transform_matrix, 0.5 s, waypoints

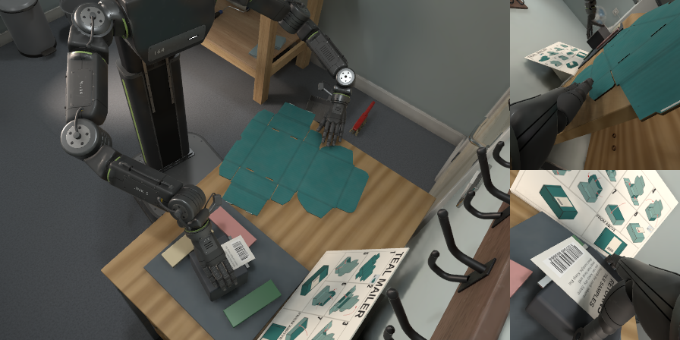R 682 -253 891, 0 0 -100, 100 -5 0, 81, tips 16 -25 94, 21 116 85, 5 113 90, -9 113 86, -24 98 78. L 501 356 798, 17 -23 -96, -56 77 -29, 25, tips 47 -87 62, 23 -120 81, 3 -129 85, -14 -120 85, -33 -101 75. Base. Camera 996 -456 1868, -40 39 -83, 62 78 7
right matrix: 0.051 0.999 -0.004 0.682 0.999 -0.051 0.002 -0.253 0.001 -0.004 -1.000 0.891; gripper: 0.081; thumb: 0.016 -0.025 0.094; index: 0.021 0.116 0.085; middle: 0.005 0.113 0.090; ring: -0.009 0.113 0.086; little: -0.024 0.098 0.078
left matrix: -0.807 -0.565 0.172 0.501 -0.590 0.772 -0.234 0.356 -0.001 -0.291 -0.957 0.798; gripper: 0.025; thumb: 0.047 -0.087 0.062; index: 0.023 -0.120 0.081; middle: 0.003 -0.129 0.085; ring: -0.014 -0.120 0.085; little: -0.033 -0.101 0.075
base: 0.000 0.000 0.000

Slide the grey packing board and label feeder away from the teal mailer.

right matrix: 0.065 0.998 -0.002 0.671 0.998 -0.065 0.001 -0.259 0.001 -0.002 -1.000 0.885; gripper: 0.080; thumb: 0.013 -0.022 0.096; index: 0.017 0.103 0.095; middle: 0.003 0.104 0.095; ring: -0.010 0.109 0.089; little: -0.024 0.099 0.077
left matrix: -0.807 -0.564 0.174 0.505 -0.591 0.773 -0.233 0.336 -0.003 -0.290 -0.957 0.809; gripper: 0.024; thumb: 0.046 -0.087 0.063; index: 0.022 -0.120 0.082; ring: -0.015 -0.122 0.081; little: -0.033 -0.103 0.072
